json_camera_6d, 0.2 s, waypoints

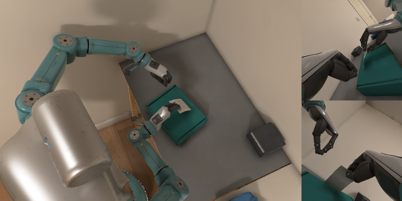R 110 29 1217, 68 -30 66, 43 -57 -70, 0, tips 15 40 123, 21 50 125, 4 53 124. L 67 -80 1262, 37 55 75, -83 -17 53, 0, tips 15 -41 124, 21 -51 125, 4 -49 125. Base. Camera 1254, 0 -43 -90
{"right": {"position": [0.110, 0.029, 1.217], "rotation": [-0.592, -0.762, 0.263, 0.426, -0.572, -0.701], "gripper": 0.000, "thumb": [0.015, 0.040, 0.123], "index": [0.021, 0.050, 0.125], "middle": [0.004, 0.053, 0.124]}, "left": {"position": [0.067, -0.080, 1.262], "rotation": [-0.424, 0.815, -0.396, -0.829, -0.172, 0.533], "gripper": 0.000, "thumb": [0.015, -0.041, 0.124], "index": [0.021, -0.051, 0.125], "middle": [0.004, -0.049, 0.125]}, "base": [0.000, 0.000, 0.000]}

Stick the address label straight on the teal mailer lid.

{"right": {"position": [0.109, 0.032, 1.221], "rotation": [-0.592, -0.762, 0.263, 0.426, -0.573, -0.701], "gripper": 0.000, "thumb": [0.018, 0.048, 0.121], "index": [0.020, 0.043, 0.122], "middle": [0.004, 0.052, 0.124]}, "left": {"position": [0.077, -0.074, 1.260], "rotation": [-0.424, 0.815, -0.395, -0.821, -0.161, 0.548], "gripper": 0.000, "thumb": [0.016, -0.044, 0.124], "index": [0.021, -0.049, 0.124], "middle": [0.004, -0.049, 0.125]}, "base": [0.000, 0.000, 0.000]}
